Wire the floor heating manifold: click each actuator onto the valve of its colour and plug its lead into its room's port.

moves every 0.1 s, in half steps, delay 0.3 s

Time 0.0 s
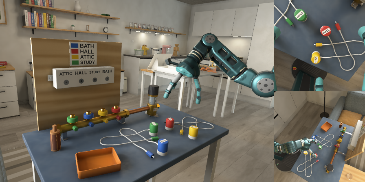C515 R549551445481597512577507564148t500416653i573542653m427542653e621529416

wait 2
R500502500e503496499
Re506490496
Re508484494
Re509480493
Re511476493
Re512472491
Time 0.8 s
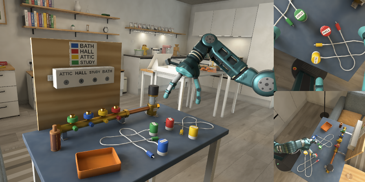C515 R549551445481597512577507564148t500416653i573542653m427542653e622527415

Re513470492
Re512468491
Re511466493
Re511466493
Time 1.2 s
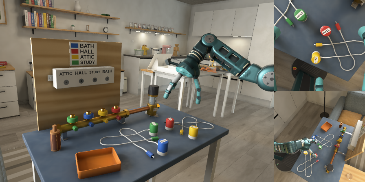C515 R549551445481597512577507564148t500416653i573542653m427542653e624521414

Re511466493
Re508468494
Re506470496
R500498500e505476498
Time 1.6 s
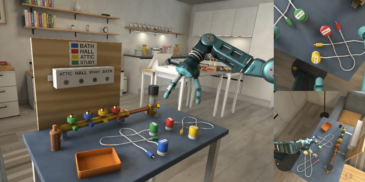C515 R549551445481597512577507564148t500416653i573542653m427542653e626514412

Re503482497
hold
Re503492499
hold
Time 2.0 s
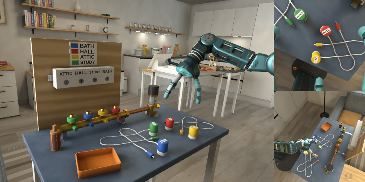C515 R549551445481597512577507564148t500416653i573542653m427542653e627509412

hold
hold
hold
hold
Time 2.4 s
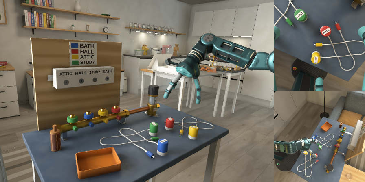C515 R549551445481597512577507564148t500416653i573542653m427542653e627508411

R501498503
B500500501
B500500502
R501500503 B500500504
B500500505
R503500503500502500500 B500500505
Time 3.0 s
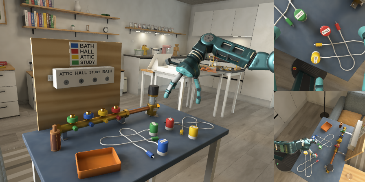C515 R549551445481597512577507564148t500416653i573542653m427542653e627508412

R504500506 B500500505
R506500508500502500500 B500500506
R505500510500502500500 B500500507
R505500510500502500500 B500500508
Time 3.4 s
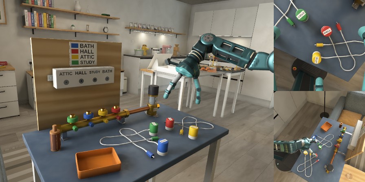C515 R549551444481597512576507564148t500416653i573542653m427542653e627508411

R507500511500504500500 B500500509
R508500513 B500500510
R509500516500504500500 B500500510
R509498516500504500500 B500500511
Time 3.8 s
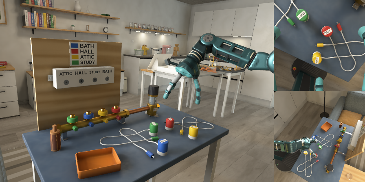C515 R549551443481597512576507564148t500416653i573542653m427542653e627508411

R509498516500504500500 B500500512
R511500518500504500500 B500500513
R512502521500504500500 B500500513
R514500522500504500500 B500500514
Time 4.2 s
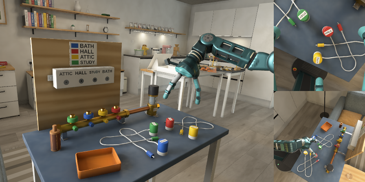C515 R548551442481597512576507565148t500416653i573542653m427542653e626508410

R514500522500506500500 B500500514
R513500524500506500500 B500500515
R513500524500506500500 B500500516
R514500526500506500500 B500500517
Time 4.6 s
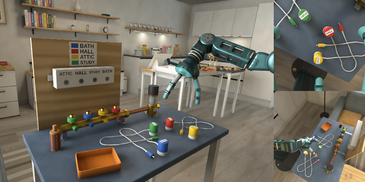C515 R548551442481597512575507565148t500416653i573542653m427542653e626508410

R516500527501506498500 B500500517
R516500527501506498500 B500500518
R517498529500508500500 B500500518
R517500531500508500500 B500500519
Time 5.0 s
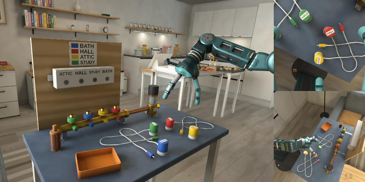C515 R548551441481597512575507566148t500416653i573542653m427542653e625508409

R519500532500508500500 B500500519
R519500532500506500500 B500500520
R518500534500508500500 B500500521
R518500534500508500500 B500500522
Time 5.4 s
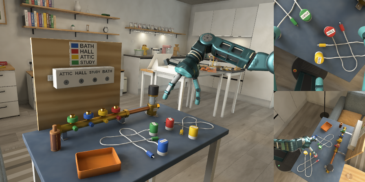C515 R548551441481598511575507566148t500416653i573542653m427542653e625508408

R520500534502508501500 B500500522
R521500537502508501500 B500500522
R522500540500510500500 B500500522
R522500540500510500500 B500500523
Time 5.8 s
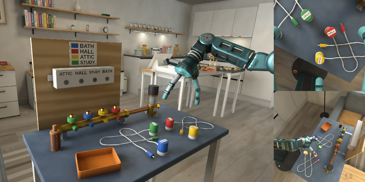C515 R547551440480597512575507566148t500416653i573542653m427542653e624508408

R520500539500508500500 B500500523
R520500539501508498500 B500500524
R522500540501510498500 B500500524
R524500540500510500500 B500500524
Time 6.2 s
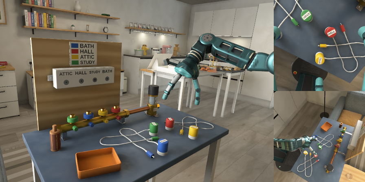C515 R547551440480597511574507566148t500416653i573542653m427542653e624508407

R524500540500510500500 B500500524
R523500542500510500500 B500500525
R523500542500510500500 B500500525
R523498542500510500500 B500500525
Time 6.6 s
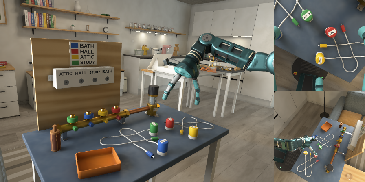C515 R547551440481597511574507566148t500416653i573542653m427542653e623508406

R523500542500510500500 B500500526
R523500544502510501500 B500500526
R525500545502510501500 B500500526
R525500545501510498500 B500500525
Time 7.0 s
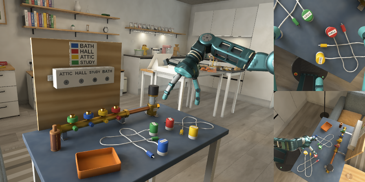C515 R547551440480597511574507566148t500416653i573542653m427542653e622508405

R525500545501510498500 B500500526
R525500545500510500500 B500500526
R525500545500510500500 B500500526
R525500545500510500500 B500500526
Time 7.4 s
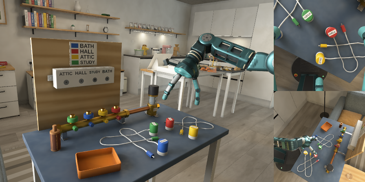C515 R547551440481597512574507567148t500416653i573542653m427542653e622508405

R525498545500510500500 B500500526
R525498545500512500500 B500500526
R525500545500512500500 B500500525
R525500545500510500500 B500500525
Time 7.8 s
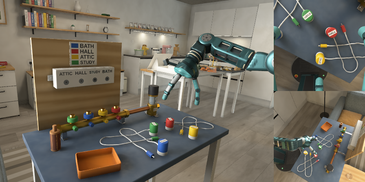C515 R547551440480597511574507567148t500416653i573542653m427542653e621508404

R525500545500510500500 B500500525
R525500543503510499500 B500500526
R525500543503510499500 B500500525
R523500542500510500500 B500500525
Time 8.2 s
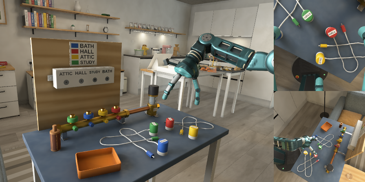C515 R547551440480597511574508566148t500416653i573542653m427542653e621507403

R523500544500510500500 B500500524
R525500545500510500500 B500500525
R525500543500510500500 B500500524
R523500542500510500500 B500500524
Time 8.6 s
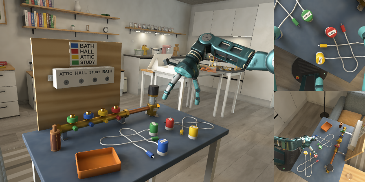C515 R547551440481597512574507567148t500416653i573542653m427542653e620507403

R522500541500510500500 B500500523
R522500540500510500500 B500500523
R522500540501510498500 B500500522
R522500540501510498500 B500500522
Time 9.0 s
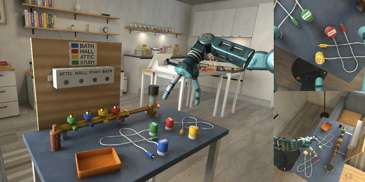C515 R547551440480597511574507566148t500416653i573542653m427542653e620506402

R522500540502508501500 B500500521
R522500540502508501500 B500500521
R521498537500508500500 B500500521
R520498534500510500500 B500500521
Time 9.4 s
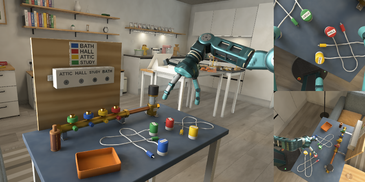C515 R547551441481597512575507566148t500416653i573542653m427542653e620506402

R520500534500510500500 B500500520
R520502534500508500500 B500500519
R519500536500508500500 B500500518
R520500534500508500500 B500500518
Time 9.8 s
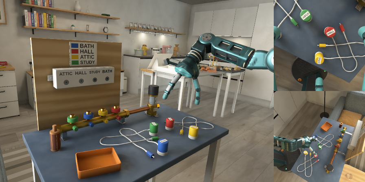C515 R547551441481597512575507566148t500416653i573542653m427542653e620506401

R519500532500508500500 B500500517
R517500529501506498500 B500500517
R515498529501506498500 B500500516
R515498529500506500500 B500500515
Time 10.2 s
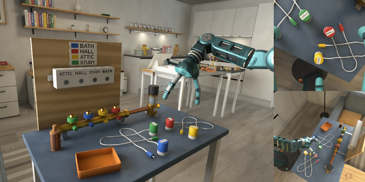C515 R548551442481597511575507565148t500416653i573542653m427542653e619505401

R515500529500508500500 B500500514
R516500527500506500500 B500500514
R515500524502506501500 B500500513
R514500522502506501500 B500500513
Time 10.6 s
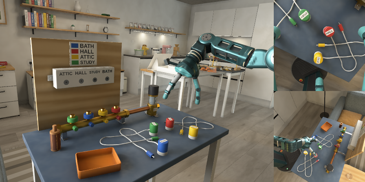C515 R548551442481598512576507565148t500416653i573542653m427542653e619504401

R514500522500506500500 B500500512
R514500522500504500500 B500500511
R512500521500504500500 B500500510
R510500520500504500500 B500500509
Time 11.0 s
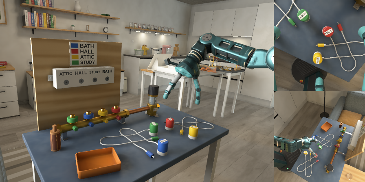C515 R549551443481597512576507565148t500416653i573542653m427542653e619504401

R511500518500504500500 B500500509
R509500516500504500500 B500500508
R508500513500504500500 B500500507
R508500513500504500500 B500500506
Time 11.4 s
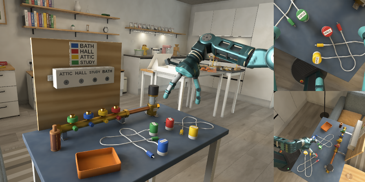C515 R549551444481597512576507565148t500416653i573542653m427542653e619504401

R509500512 B500500506
R507500511500502500500 B500500505
R505500510500502500500 B500500504
R504500508500502500500
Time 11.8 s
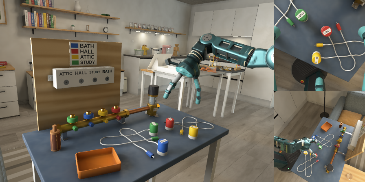C515 R549551444481597512576507564148t500416653i573542653m427542653e619504401

R504498508500502500500 B500500502
R504498506
R502500505500502500500
R501500503
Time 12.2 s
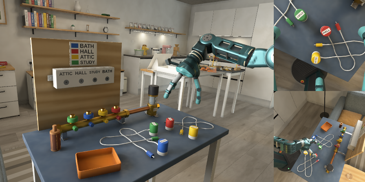C515 R550551445481597512577507564148t500416653i573542653m427542653e620503402

R501500503
hold
hold
R502500501
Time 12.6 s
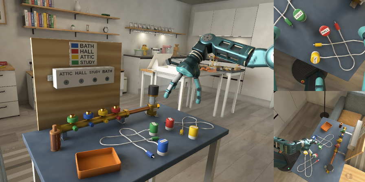C515 R550551446481597512577507563148t500416653i573542653m427542653e620503402

R518504502502498494500t500506500i495497500m505497500
R539510503504496489500t500512500i490494500m510494500
R561514507508492484500t500511500i490494500m510494500
R578518508512490479500t500509500i491495500m509495500
R588522509513490475500t500506500i491495500m509495500
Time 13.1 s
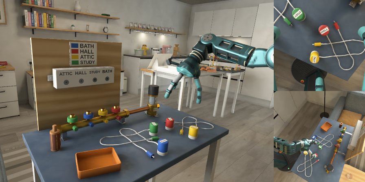C515 R554552446485598513577503564139t500422653i567539653m433539653e621504401

R594524509514488473500t500505500i491495500m509495500
R596524510514488473500t500505500i491495500m509495500
R594524509516488472500t500507500i491495500m509495500
R594524509516488472500t500508500i491495500m509495500
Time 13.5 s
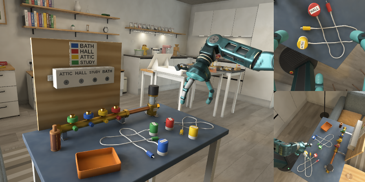C515 R570556448498598520571488569117t500432653i557533653m443533653e627508398

R594524509516490474500t500508500i490494500m510494500
R594524509517490474500t500508500i490494500m510494500
R594524509519488475500t500508500i490494500m510494500
R584520508516490478500t500508500i490494500m510494500
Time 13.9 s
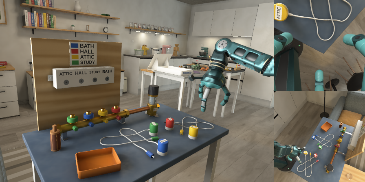C515 R591561450514594531560467572095t500440653i547527653m453527653e634512392

R572518506515492482500t500509500i495497500m505497500
R551512505511494487500t500512500i495497500m505497500
R533508503507496492500t500512500
R516504501t500510497i485491495m515491495
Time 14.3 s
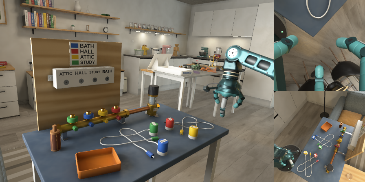C515 R610565452526586544548449571070t500450653i535520653m465520653e641515384

Rt500502500i499500500m501500500
Rt500501500
hold
Ri503502500m497502500
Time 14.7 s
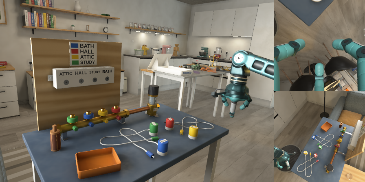C515 R617567453529582548543443570046t500464651i525514651m475514651e643516382

B505500500
B514500500
B525500500
R492502499501500498500 B535500500
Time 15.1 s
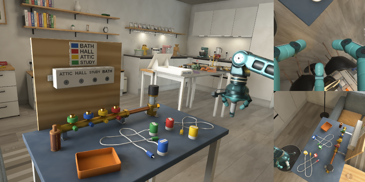C515 R617567453529582548543443570056t500464652i531518653m469518653e642516382

B544500500
R494500498 B551500501
B558500501
B562500500
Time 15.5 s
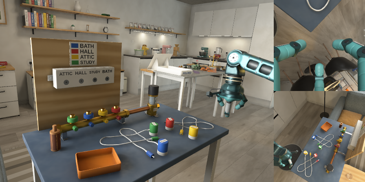C515 R606567450529582548543443570056t500464652i531518652m469518652e629516379

B566500500
B568500500
B570500500
B569500500
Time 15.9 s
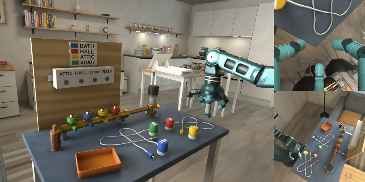C515 R581567444530582549543443570056t500464652i531518652m469518652e603516373

B566500500
B561500500
B555500500
B549500500
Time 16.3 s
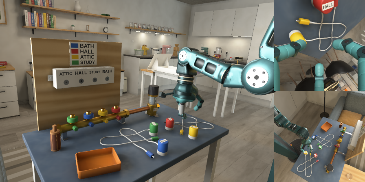C515 R548567437530582549543443570056t500464652i531518652m469518652e575516366

B541500500
R502500501 B532500500
B523500500
B512500500
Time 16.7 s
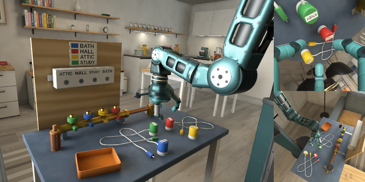C515 R529567432530582549543443570056t500464652i531518652m469518652e554516361

hold
hold
hold
hold
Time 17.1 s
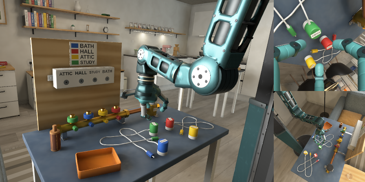C515 R521567431530582549543443570056t500464652i531518652m469518652e547516360

hold
hold
hold
hold
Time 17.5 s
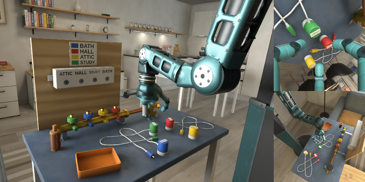C515 R522567431530582549543443570056t500464652i531518652m469518652e548516360

hold
R500504500
R498514499e500514500
R498524499e500526500
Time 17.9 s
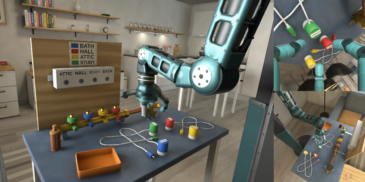C515 R522567431530582549543443570056t500464652i531518652m469518652e548516360

R500522500e500526500
hold
hold
R500500500
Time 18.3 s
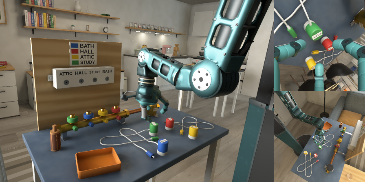C515 R521571431530582549543443570056t500464652i531518652m469518652e548520360

hold
hold
R502514507
R504530514500498500500
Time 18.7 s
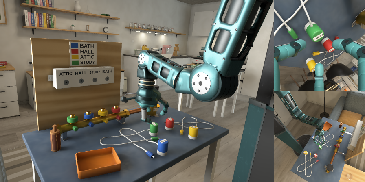C515 R521571431530582549543443570056t500464652i531518652m469518652e548520360

R506542519
R505548521500498500500
R506550519500498500500
R505546515
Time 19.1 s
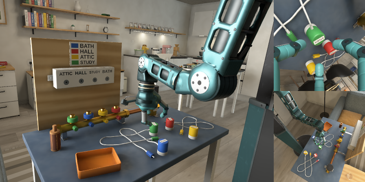C515 R522578434529582549542443571056t500464652i531518652m469518652e547520361

R503536510
R502524505
R502512501
hold
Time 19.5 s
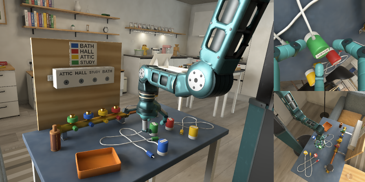C515 R523587437529582549541443571056t500464652i531518652m469518652e546519364

hold
Rt500502500i498499500m502499500
Rt500508500i493496500m507496500
Rt500512500i490494500m510494500
Rt500512500i490494500m510494500
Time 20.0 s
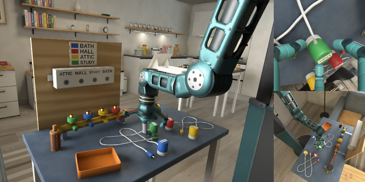C515 R523588437529582549542443571056t500464652i531518652m469518652e546519365

Rt500504499i495497499m505497499
Rt500513493i481489490m519489490
Rt500526485i466480476m534481476
Rt500532480i459476466m541477466
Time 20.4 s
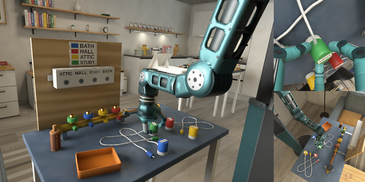C515 R523588437529582549542443571038t500475653i524514653m476514653e546519365

Ri459476466
Ri458476465m541477466
R500500500t500529481i458476464m541476465
Rt500530481i457476463m542476464
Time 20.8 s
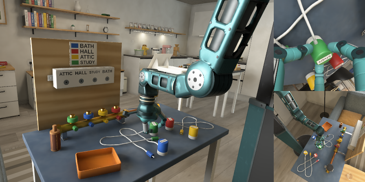C515 R523588437529582549542443571032t500479649i522513651m478513651e546519365

Ri457475462m543476463
R498496499t500531480i456475461m543476462
R494478498500496500500i456475461m543476462
R484462492500494500500
R454468480500492500500
R425484465500490500500
R410494460500490500500i456476461m544476462
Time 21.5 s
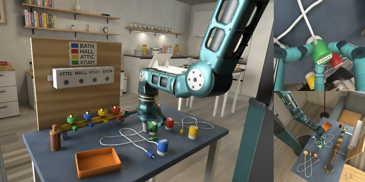C515 R522585436528582549540443572031t500479649i522513651m478513651e546519364

R407498457500490500500i456476461m544476462
R410492456501490503500i456476461m544476462
R416482450502490505500t500530481i456476461m544477462
R428462445503488510500i456476461m544477462
